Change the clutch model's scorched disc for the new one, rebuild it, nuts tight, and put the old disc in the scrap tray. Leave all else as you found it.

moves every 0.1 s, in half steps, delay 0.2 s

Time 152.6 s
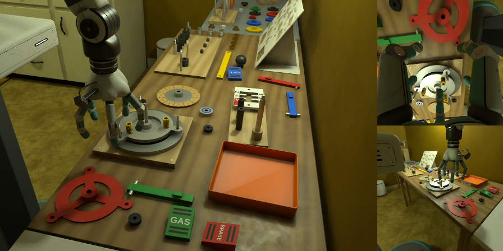C534 R458616428500600499473500596127t500428647i568478647m542557647r458557647l433478647e403467438

R541500590t500489500i511497500m506509500r493509500l489496500
R539500586t500489500i511496500m506509500r493509500l489496500
R534498580502498498500t500492500i509497500m506508500r494508500l491497500
R527498563
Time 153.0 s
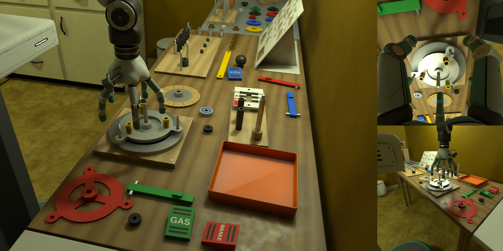C534 R466616445500600500472500596153t500415647i581474647m549568647r451568647l420474647e408469446

R518498541m501502500
R507498520
hold
R498498498500500500500
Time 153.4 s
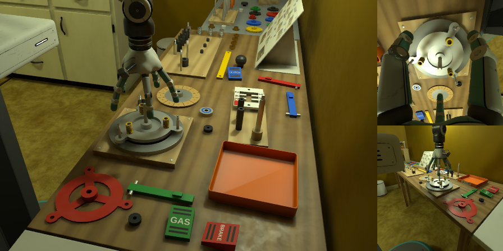C534 R470616456500600500472500596158t500410647i586472647m553573647r447573647l415472647e410471451

hold
hold
hold
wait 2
R498498496
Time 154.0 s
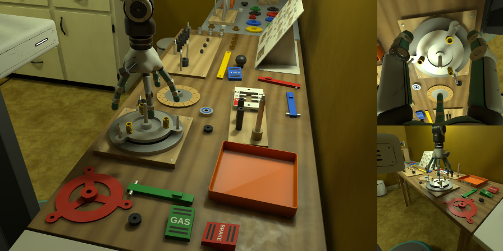C534 R471616456500600500472500596158t500410647i586472647m553573647r447573647l415472647e410471451

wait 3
Ri501500499l498499499
Ri508497496l491497495
Ri517494490l486496493
Ri516495491l479493487
